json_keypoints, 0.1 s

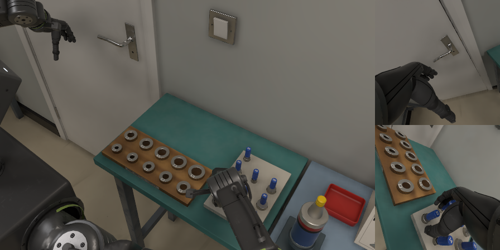R 436 -237 61, 0 0 -100, 84 54 0, 49, tips 13 8 105, 20 69 105, 5 70 105, -9 34 55, -18 32 50. L 460 350 266, -1 0 -100, -92 -40 1, 81, tips 13 10 103, 18 -89 104, 3 -90 105, -11 -90 102, -24 -88 86. Base. Camera -6 -483 846, 55 43 -72, 61 -79 0
{"right": {"points": [436.0, -237.0, 181.0, 407.3, -255.7, 61.0, 465.0, -218.3, 61.0], "thumb": [12.9, 8.4, 104.6], "index": [20.0, 69.4, 105.3], "middle": [5.5, 70.0, 105.3], "ring": [-8.6, 33.9, 55.5], "little": [-18.2, 32.3, 50.2]}, "left": {"points": [461.2, 350.4, 386.4, 414.1, 329.9, 266.8, 506.5, 369.7, 265.9], "thumb": [12.6, 10.3, 103.3], "index": [17.7, -89.1, 104.2], "middle": [3.3, -89.5, 105.2], "ring": [-10.5, -90.1, 102.1], "little": [-23.7, -87.9, 85.7]}, "base": [0.0, 0.0, 0.000]}

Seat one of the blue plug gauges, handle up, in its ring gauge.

{"right": {"points": [436.3, -236.9, 171.4, 410.8, -253.3, 51.4, 461.7, -220.4, 51.3], "thumb": [13.0, 12.4, 104.6], "index": [20.0, 64.4, 105.3], "middle": [5.5, 65.0, 105.3], "ring": [-8.6, 33.9, 55.1], "little": [-17.7, 32.4, 49.4]}, "left": {"points": [461.5, 350.3, 386.3, 414.4, 329.9, 266.7, 506.7, 369.6, 265.9]}, "base": [0.1, 0.1, 0.000]}
